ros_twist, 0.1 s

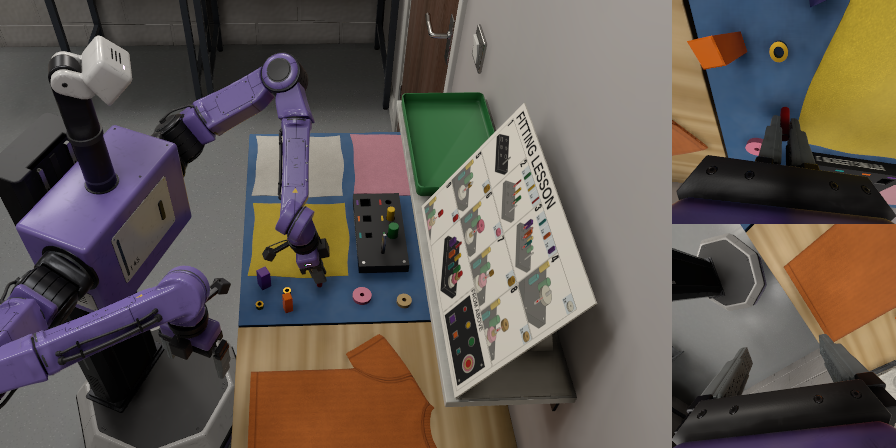R 390 -230 251, -1 0 -100, 100 0 -1, 94. L 458 181 43, 24 11 -96, -42 91 0, 13. Base. Camera 851 -734 1367, -24 61 -75, 93 38 2

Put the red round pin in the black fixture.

right_twist: {linear: {x: 0.000, y: 0.000, z: 0.000}, angular: {x: 0.00, y: 0.00, z: 0.00}}
right_gripper: {position: 0.094}
left_twist: {linear: {x: -0.001, y: 0.012, z: 0.065}, angular: {x: 0.00, y: 0.00, z: 0.00}}
left_gripper: {position: 0.000}
cmd_vel: {linear: {x: 0.000, y: 0.000}, angular: {z: 0.00}}
